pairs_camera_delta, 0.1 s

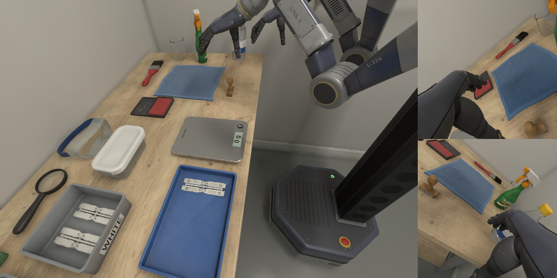R 240 -397 791, 3 66 75, -97 -17 18, 96, tips 15 -12 123, 21 106 124, 4 106 125, -13 107 122, -28 104 102. L 39 -290 649, -5 64 77, 97 22 -12, 96, tips 15 12 123, 21 -106 124, 4 -106 125, -13 -107 122, -28 -104 102. Camera 1332, -10 -66 -74

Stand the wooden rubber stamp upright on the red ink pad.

R: position x=+0 y=+0 z=+0 | L: position x=+22 y=+4 z=+33 rotation rx=-0.2 ry=+0.8 rz=-0.7
